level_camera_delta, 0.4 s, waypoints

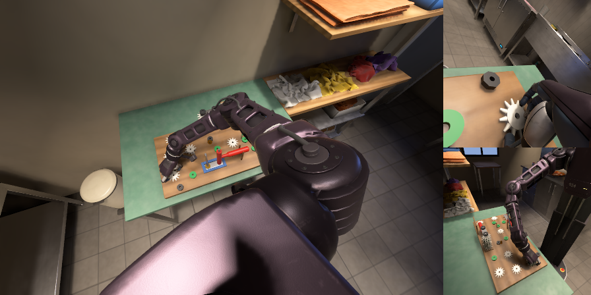R -216 689 229, 0 100 0, -66 1 -75, 32, tips 13 8 91, 13 70 92, 5 36 63, -8 34 55, -18 33 50. Base. Head -39 62. Camera 711, 0 88 47, 100 0 0

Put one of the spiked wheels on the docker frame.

R500502500500500500493t500506499i501495500m500500500r500500500l499500499
